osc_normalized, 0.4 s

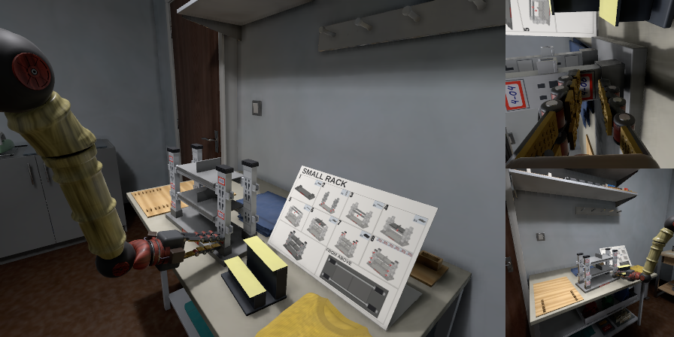R 671 355 72, 96 11 -25, -25 -3 -97, 21. Base. Camera 370 -264 514, 56 78 -29, 82 -58 1

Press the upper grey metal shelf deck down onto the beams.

[-0.318, 0.082, 0.130, 0.000, -0.040, 0.002, 0.39, 0.000, 0.000, 0.000]
